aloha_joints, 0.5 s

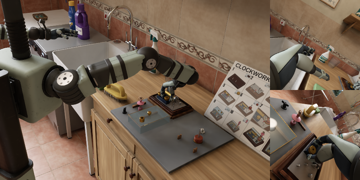R joints 117 38 -17 56 -62 -51 -58, 526 -410 70, 0 0 -100, 38 93 0, 30, tips 12 18 104, 20 61 105, 6 61 105, -8 34 55. L joints 142 74 28 116 -9 -7 1, 535 200 271, 19 -97 -15, -98 -19 1, 81, tips 13 10 103, 18 -89 104, 3 -89 105, -11 -90 102. Torso joints 737. Base. Camera -514 -808 761, 75 42 -51, 50 -86 3
[2.478, 1.287, 0.492, 2.023, -0.161, -0.116, 0.017, 1.00, 0.013, 0.010, 0.103, 0.018, -0.089, 0.104, 0.003, -0.089, 0.105, -0.011, -0.090, 0.102, 2.049, 0.668, -0.294, 0.972, -1.079, -0.890, -1.007, 0.37, 0.012, 0.018, 0.104, 0.020, 0.061, 0.105, 0.006, 0.061, 0.105, -0.008, 0.034, 0.055, 0.737, 0.000, 0.000, 0.000]

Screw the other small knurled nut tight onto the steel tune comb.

[2.478, 1.287, 0.492, 2.023, -0.161, -0.116, 0.017, 1.00, 0.013, 0.010, 0.103, 0.018, -0.089, 0.104, 0.003, -0.089, 0.105, -0.011, -0.090, 0.102, 2.045, 0.668, -0.287, 0.967, -1.079, -0.895, -1.008, 0.38, 0.012, 0.018, 0.104, 0.020, 0.061, 0.105, 0.006, 0.061, 0.105, -0.008, 0.033, 0.056, 0.737, 0.000, 0.000, 0.000]
